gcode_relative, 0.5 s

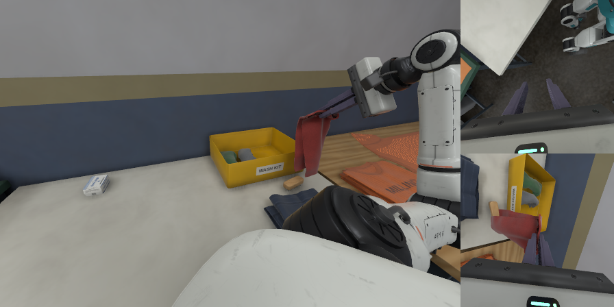R 57 -694 318, 55 -57 -61, 42 -44 79, 7. L 365 315 221, 15 -10 -98, -99 -1 -15, 51. Base. Head -66 29. Camera 107 -83 462, 36 -80 -48, -91 -41 0

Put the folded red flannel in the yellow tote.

T1 G91 G1 X11.3 Y-12.6 Z-11.3 A1.6 B1.3 C0.0 S6.4
